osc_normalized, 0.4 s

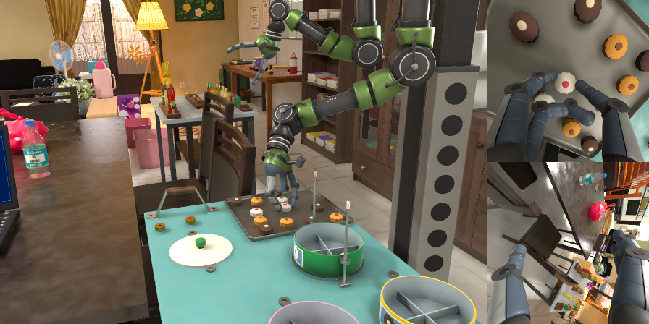R 475 -305 1146, 79 -17 -59, 58 -12 80, 126, tips 0 -75 146, 12 74 147, -12 74 147. L 389 251 822, -12 21 -97, 71 70 6, 3, tips 0 19 146, 12 -23 148, -12 22 98. Base. Camera 515 1289 1288, -2 -95 -31, -100 3 -3

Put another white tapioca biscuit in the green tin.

[0.000, 0.000, 0.000, 0.000, 0.000, 0.000, -1.00, 0.000, 0.000, 0.000, 0.000, 0.000, 0.000, 0.000, 0.000, 0.000, 0.038, 0.119, 0.190, 0.001, 0.002, 0.175, 1.00, 0.000, 0.000, 0.000, 0.000, 0.000, 0.000, 0.000, 0.000, 0.000, 0.000, 0.000, 0.000]
